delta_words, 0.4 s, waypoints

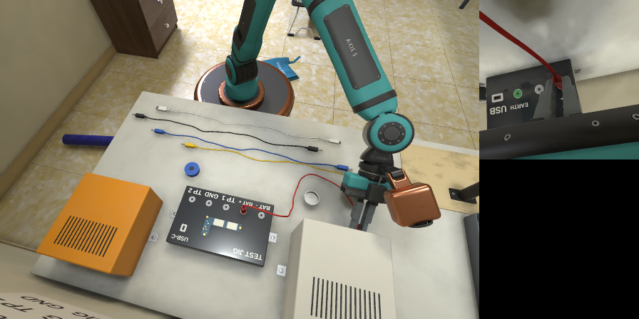R 276 552 131, -18 64 -75, 97 0 -24, 11. Camera 607, -1 87 49, 100 1 0

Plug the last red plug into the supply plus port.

R left 4 near 18 ccw 1 close 11
